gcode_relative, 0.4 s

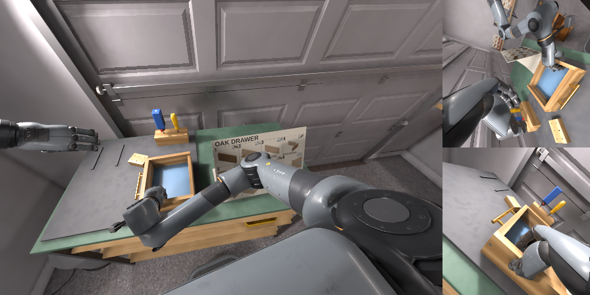R 422 145 78, 1 -1 -100, 100 -3 1, 8, tips 18 36 123, 25 61 125, 6 60 124, -14 59 121. L 563 283 334, 53 -10 -84, 17 98 -1, 36, tips 17 -20 123, 26 -73 125, 6 -73 124, -15 -73 121. Base. Camera 125 -25 687, 62 -22 -75, -33 -94 0

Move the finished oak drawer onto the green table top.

T1 G91 G1 X-12.5 Y-20.8 Z-0.4 A0.1 B0.4 C15.3 S0.0
T2 G91 G1 X0.0 Y0.0 Z0.0 A0.0 B0.0 C0.0 S36.2
